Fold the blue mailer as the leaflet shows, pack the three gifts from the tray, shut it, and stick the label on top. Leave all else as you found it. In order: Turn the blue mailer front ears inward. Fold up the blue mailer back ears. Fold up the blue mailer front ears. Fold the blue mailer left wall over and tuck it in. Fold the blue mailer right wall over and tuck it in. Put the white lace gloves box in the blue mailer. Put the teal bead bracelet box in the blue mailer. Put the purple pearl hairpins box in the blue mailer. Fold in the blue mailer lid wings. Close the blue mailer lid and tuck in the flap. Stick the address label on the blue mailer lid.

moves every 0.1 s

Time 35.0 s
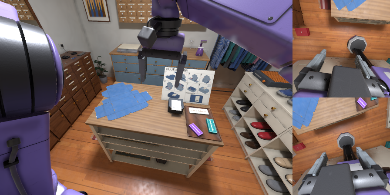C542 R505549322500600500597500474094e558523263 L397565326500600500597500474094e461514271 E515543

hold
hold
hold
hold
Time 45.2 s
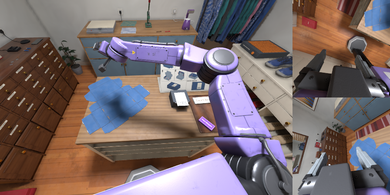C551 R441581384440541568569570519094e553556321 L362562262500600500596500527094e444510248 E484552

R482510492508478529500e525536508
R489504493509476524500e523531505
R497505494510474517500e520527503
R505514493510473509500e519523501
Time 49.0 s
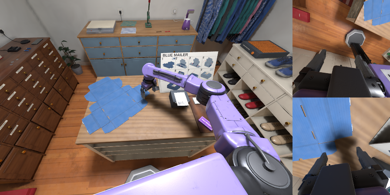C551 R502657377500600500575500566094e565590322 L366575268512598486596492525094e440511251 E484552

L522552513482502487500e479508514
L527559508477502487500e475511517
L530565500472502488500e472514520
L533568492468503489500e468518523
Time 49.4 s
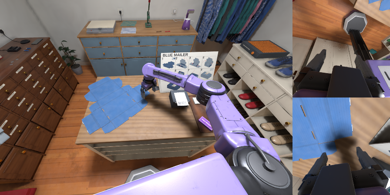C551 R502657376500600500575500566094e565590322 L376596270526587458595485527094e432515257 E484552

L535569486466505491500e465523524
L537567482466508494500e463528523
L539563480467511497500e462531522
L540559479471515499500e461534520
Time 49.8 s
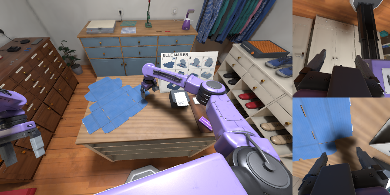C551 R502657376500600500575500566094e565590322 L389620263525559423597488523094e419524265 E484552

L541556481476518500500e461537517
L542553484483520501500e461541514
L543550489490520502500e462543510
L544546495497519503500e463543506
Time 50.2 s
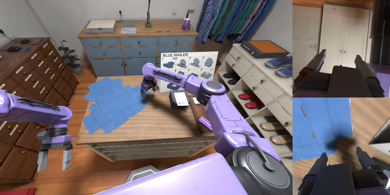C551 R502657376500600500575500566094e565590322 L404639258503541409600493500094e405539271 E484552

L545542501505516504500e464544501
L545538508512513504500e465545497
L545534516518508504500e466543492
L543529523523503504500e467543488
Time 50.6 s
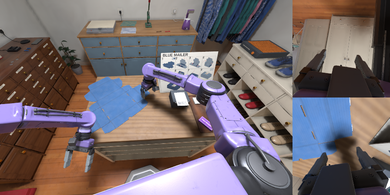C551 R502657376500600500575500566094e565590322 L420653261487553416599499484094e393555271 E484552

L540523530527497504500e469540484
L535516536529492504500e472537481
L529510542530486504500e475534479
L522504545530482504500e476533476
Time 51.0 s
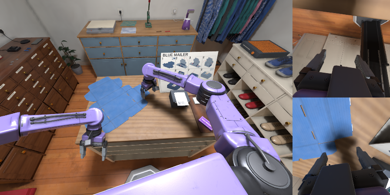C551 R502656376500600500575500566094e565590322 L432658274490578438600509496094e383568266 E484552

L514498548530478504500e478529475
Re500498500 L506494548529476504500e480525474
L499490546527475504500e483520474
L492488543524475504500e485517475
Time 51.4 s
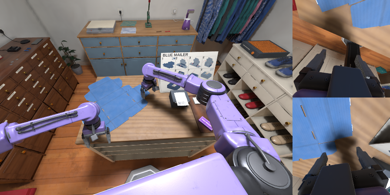C551 R502656376500600500575500566094e565589322 L434656291500594467595510528094e376578257 E484552

L488486540522476504500e488514478
L484485535519478503500e490512479
L483486530517480503500e491511480
L483487524514483503500e494508485
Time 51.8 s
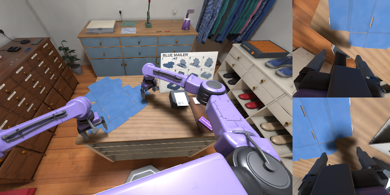C551 R502657376500600500575500566094e565590322 L429651304501599490583504555094e372583249 E484552

L485489519511486502500e496505489
L489492514508489502500e496503491
L493494509505493501500e497503493
Le499502497
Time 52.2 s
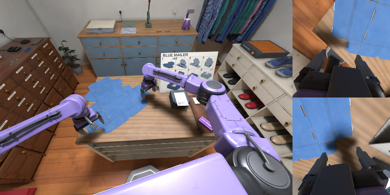C551 R502657376500600500575500566094e565590322 L425648309500600499575500566094e371584246 E484552

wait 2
L500500500
hold
R500500500500500500460 L500501500501500500468
R500507500500500500460 L500511500
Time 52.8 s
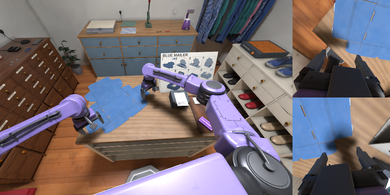C551 R502657376500600500575500566083e565590322 L425648309500600500575500566094e371585245 E484552

R500517500500501500460 L500525500500500500460
R500528500500501500460e494516498 L500541500500500500460
R500533501500501500460 L500550500500500500460
R500531501500500500475 L500548501501500500474
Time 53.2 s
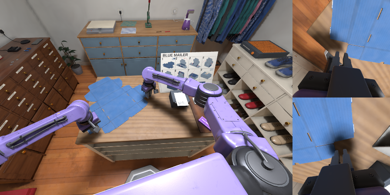C551 R502665377500600500576500565014e563594322 L425660309500600500575500566014e372589246 E484552

R499524500 L501540501
R499516499 L501529501e504513502
R499512499 L501520500e503510501
L501511500e502507500
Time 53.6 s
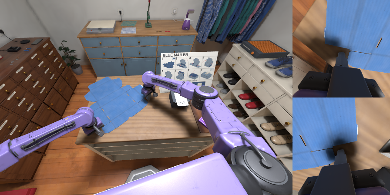C551 R502672377500600500576500565000e561596321 L425672309500600501575500566000e373594247 E484552

hold
hold
R495502496 L505504504
R491501492 L508501507
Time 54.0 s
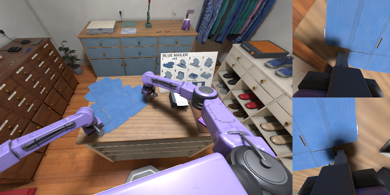C551 R502672377500600500576500565000e561597322 L425672310499600501576500566000e373594248 E484552

R490500490 L510501509
R493500494 L508501508
R497500496 L505501504500500500500
R500500495500501501500 L501500502500501500500
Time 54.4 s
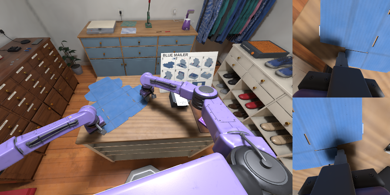C551 R499672374501600500576499565000e561596322 L427672311499600500576500565000e375594250 E484552

R501500489500503501500 L500500499501503499500
R502500484499504501500 L498500497501504499500
R503500477499505501500e518500498 L496500494501505499500
R504500471499506501500e521501497 L495500492500506500500
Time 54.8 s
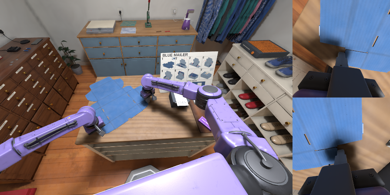C551 R501672370500600501579499562000e566595320 L426672310500600500578500562000e374594248 E484552

R505500466499507501500e525501495 L494500490500508500500
R505500463499509501500e524500495 L493500489500509500500
R505500460499510501500e525498494 L493501489501510499500
R505500457499510500500e523498494 L492501489501510499500
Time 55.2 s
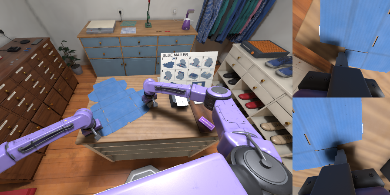C551 R504672358500600502585499553000e575595319 L423672306500600500584500554000e372593244 E484552

R505500454498510501500e521497494 L492501489500511500500
R504500453498510501500e520498493 L492501488500511500500
R504500454498511501500e519498493 L493501489500511500500
R503500455498511501500e515499494 L493501489500511500500
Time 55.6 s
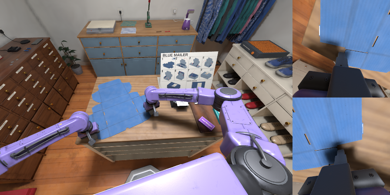C551 R507672343501600502591499542000e583594316 L420672303500600500590500543000e370592240 E484552

R502500457498510501500e513498495 L495501491500511500500
R501500458498509501500e511500495 L495501492500510499500
R500500462498508501500 L496501493500509499500
R499500466498508501500 L497501493500508499500
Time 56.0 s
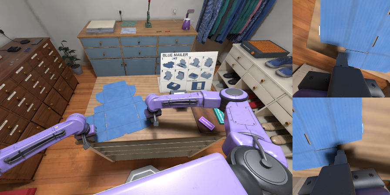C551 R508672330501600502595499531000e587593315 L417672300500600500595500531000e369592236 E484552

R499500472498507501500 L498501494500507500500
R498500477498505501500 L499501495500506500500
R498500482498503501500
R497500487499502501500 L501501498500503499500
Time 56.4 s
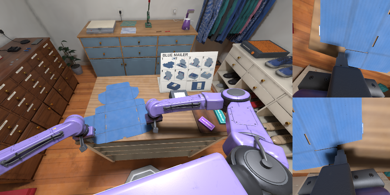C551 R509672322501600501597499524000e588593314 L416672298499600500597501524000e368591235 E484552

hold
hold
L502501499
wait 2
R496500499 L502501501
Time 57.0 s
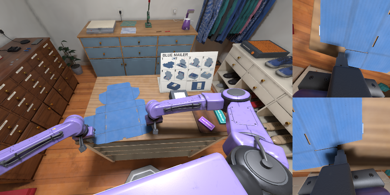C551 R509672320501600501597499523000e588593314 L416672298499600500597501523000e368591235 E484552

L502500502
R496495499499501502500 L503496502
R495490499e502499499 L503490502
R495485500e501497500 L505485502
